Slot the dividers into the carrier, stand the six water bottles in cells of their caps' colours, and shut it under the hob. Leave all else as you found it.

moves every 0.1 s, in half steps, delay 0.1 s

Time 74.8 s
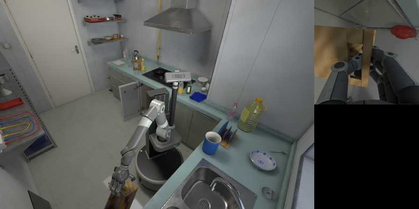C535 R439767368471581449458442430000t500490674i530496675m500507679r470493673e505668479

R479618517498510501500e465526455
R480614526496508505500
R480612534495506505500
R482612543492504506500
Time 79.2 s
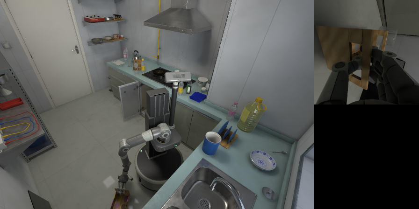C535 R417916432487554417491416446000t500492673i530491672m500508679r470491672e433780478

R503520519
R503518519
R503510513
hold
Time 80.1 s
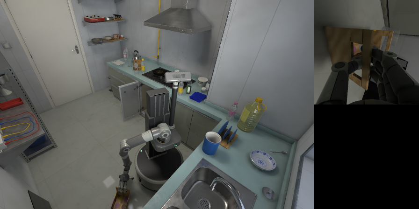C535 R418921437487555417491416446000t500491673i530494674m500508679r470494674e433786481

R499494502t500490502i500518503m500510500r500518503
R502494501t500495502i500512502m500506500r500512502
R502494501t500488502i500515501m500511500r500515501
R499494502t500495501i500506501m500504500r500506501
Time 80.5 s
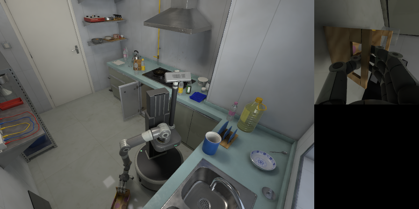C535 R418920437487555417491416446007t500484675i530511678m500514679r470511678e433784481

R498494501t500492500i500509500m500508499r500510500
R500494500t500497500i500504500m500503500r500504500
R500494500t500494500i500508500m500507500r500508500
R500494500t500497500i500504500m500503500r500504500
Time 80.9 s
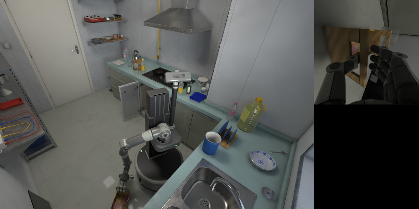C535 R418919437487555417491416446021t500477676i530519678m500521678r470519678e433783481

R501494502t500494500i500507500m500506500r500507500
R501494502t500498500i500503500m500502500r500503500
R500494500t500494500i500507500m500506500r500507500
R500496500t500497500i500503500m500502500r500503500
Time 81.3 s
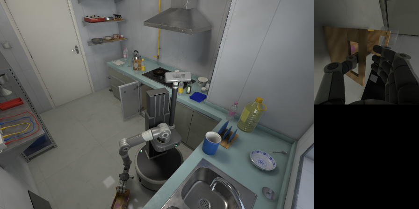C535 R418917438487555417491416446031t500472676i530526678m500526678r470526678e432782481

R500496506t500495500i500505500m500505500r500505500
R502496515
R505496526i500502500
R507496535
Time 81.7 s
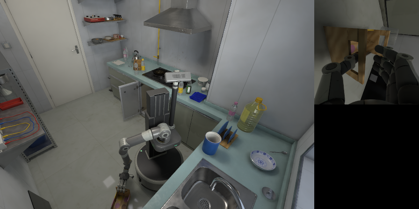C535 R419916440487555417491416446041t500467676i530531678m500531678r470531678e432781483

R508488540
R508476540
R508458540e496470493
R509444542e495458488
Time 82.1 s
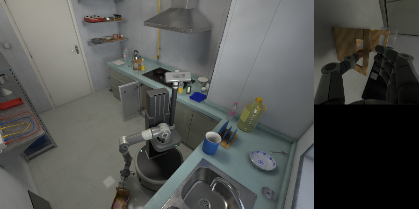C535 R420912449487555417491416446042t500466676i530531678m500532678r470532678e430776485

R505456528e494464498
hold
hold
R500500500
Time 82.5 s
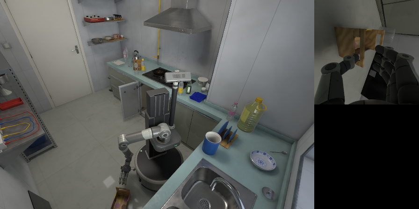C535 R421905454487555417491416446042t500466676i530531678m500532678r470532678e430772485

hold
R500496500
R500486500e501486498
R500470500e501470498
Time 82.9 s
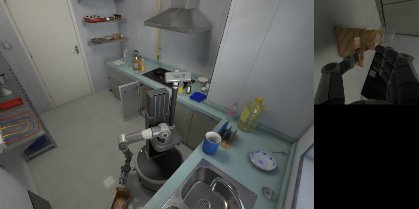C535 R421904454487555417491416446042t500466676i530531678m500532678r470532678e429772485

R500460500e500460500
R500460500e500460500
R500470500e500470500
hold
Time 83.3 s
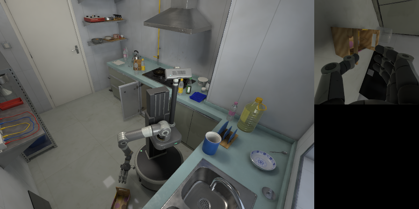C535 R421895454487555417491416446042t500466676i530531678m500532678r470532678e429762485

R500498500
hold
hold
hold
R497478497500504494500
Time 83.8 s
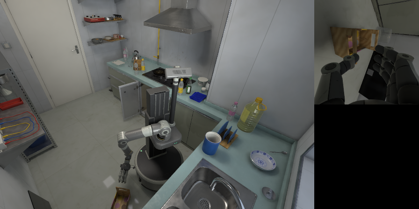C535 R421895454487555417491416446042t500466676i530531678m500532678r470532678e429762485

R495456495498510485500
R495442488496518478500
R495434480495524474500t500501500i500499500m500499500r500499500
R498436470496532470500
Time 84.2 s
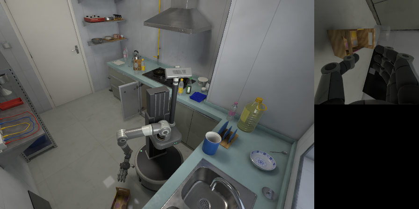C535 R420887452486555418478417448042t500466676i530531678m500532678r470532678e429753485

R501444465496538470500t500503500i500497500m500497500r500497500e507430481
R503450459496542470500t500504499m500497499r500497499e511436476
R504456457498542470500t500503500i500497500m500496500r500497500
R505460458497542472500t500504499m500497499
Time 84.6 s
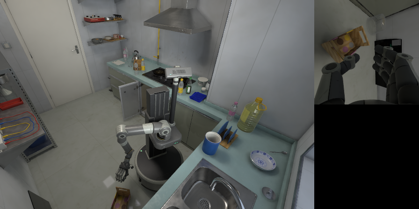C535 R420874445476557422446425462038t500469676i530529678m500530678r470530678e430737482

R505460458497544472500t500510498i500495499m500495499r500495499
R504460457497544472500t500501500i500499500m500499500r500499500
R504458455497542472500t500506499i500496499m500496500r500496499
R507456454497542472500t500499502i500498501m500498501r500498501
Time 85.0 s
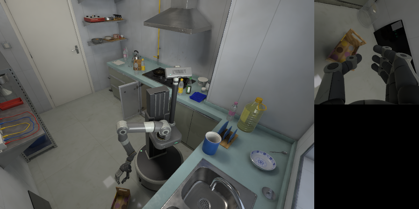C535 R421864434463564432420442489028t500474675i530526678m500526677r470526678e435720479

R508452455499542473500t500503500i500498500m500499500r500498500
R511446451500542471500t500500501i500498500m500498500r500498500
R514436448500542471500t500503499
R519424445500542469500t500509497i500494499m500494499r500495499
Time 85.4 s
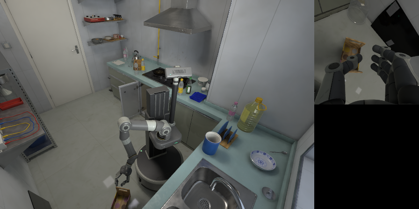C535 R423853424458572445410461518024t500476675i530523678m500523678r470524678e445703473

R526412443502540469500t500501500i500499500m500499500r500499500
R533400443504532472500t500507498i500496499m500496499r500496499
R538394444505524474500t500497502i500500501m500500501r500499501
R541390451506516479500t500502500i500498500m500498500r500499500
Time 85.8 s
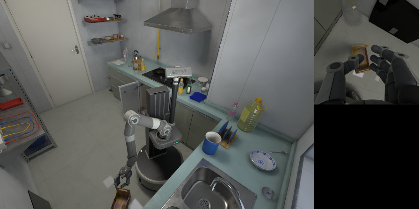C535 R430833412462582458412481543015t500481674i530520677m500520677r470520677e468679469

R542390454505510483500t500496502i500501501m500501501r500501501
R537408463504506487500
R528430473505502491500
R523442477504500493500
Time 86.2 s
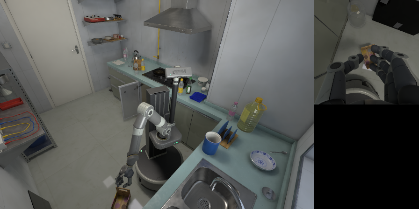C535 R438813404469587463414490550017t500479675i530520678m500520678r470521678e487666470

R525442478502500494500
R532432476502498494500e569478515
R539422473504496493500e560476531
R545414473504496493500
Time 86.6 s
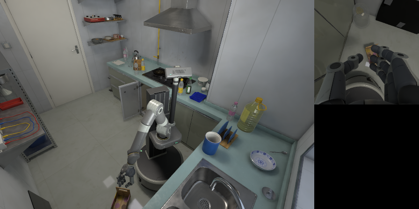C535 R446797398475590464413495549019t500478676i530520678m500520678r470521678e507659473

R556406470502492492500
R567400467502488492500
R571398468504486495500
R575400471503482497500
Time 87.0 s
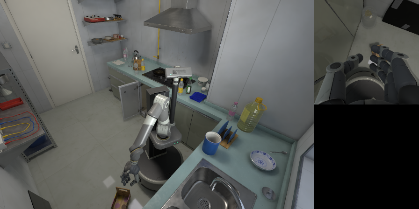C535 R460775391482592464410499543019t500478676i530520678m500520678r470521678e516654486

R578402472501480498500
R580404472499478498500
R584406474498474499500
R584408474498472499500
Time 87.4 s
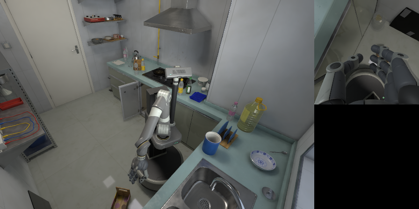C535 R478754386489592462404501529019t500478676i530520678m500520678r470521678e520652498

R586408474498472499500
R587408477500472500500
R588410481500472500500
R592414484498470499500
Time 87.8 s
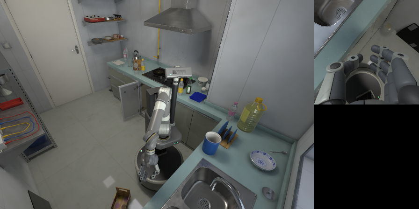C535 R496735381496591460401501510019t500478676i530520678m500520678r470521678e521652503

R597418487498468499500
R601424495500468500500
R607430505500466500500
R611436512500464500500
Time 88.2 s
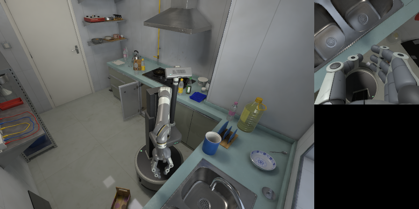C535 R518717379505591459401500487019t500478676i530520678m500520678r470521678e522652506

R611442518502462501500
R614450523502460501500
R614458530502460501500
R616464536502460501500
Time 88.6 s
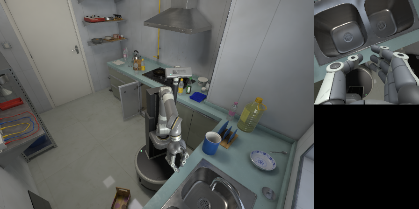C535 R547702384517592464411499455019t500478676i530520678m500520678r470521678e523652507

R617470541502460501500
R617470543504460501500
R615470542504460501500
R615474542504458501500
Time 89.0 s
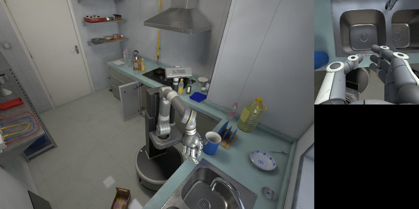C535 R570696393525592471426499433019t500478676i530520678m500520678r470521678e524652505

R615476549501458502500
R614478552501458502500
R612482560501458504500
R609490563500456506500
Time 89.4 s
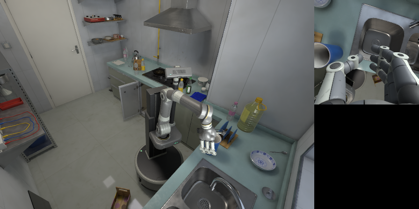C535 R599690406530594483455498411019t500478676i530520678m500520678r470521678e529652498

R603496570500456506500
R594500574500458508500
R588504578497458510500
R587510584497458510500
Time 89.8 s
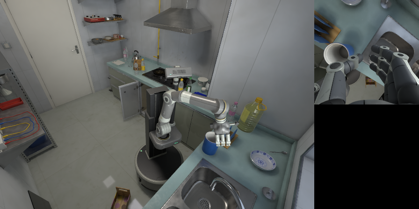C535 R621689422528596492487495401019t500478676i530520678m500520678r470521678e535654493

R581516589497458512500
R577518590496458513500
R574520591494460513500
R574522593495460511500
